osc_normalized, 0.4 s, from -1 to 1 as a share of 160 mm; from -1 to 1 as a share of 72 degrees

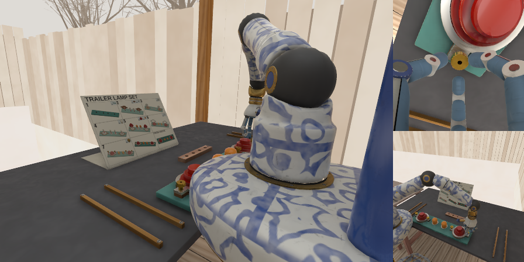R 300 -508 76, 0 10 -100, 100 2 1, 30, tips 0 -24 147, 20 11 146, -20 12 146. Base. Camera 0 419 319, 53 -82 -23, -83 -55 3

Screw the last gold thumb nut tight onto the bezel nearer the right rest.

[0.001, 0.002, -0.028, 0.002, -0.075, 0.706, 0.58, 0.000, 0.009, 0.000, -0.007, -0.003, 0.000, 0.000, 0.000, 0.000, 0.000, 0.000, 0.000]
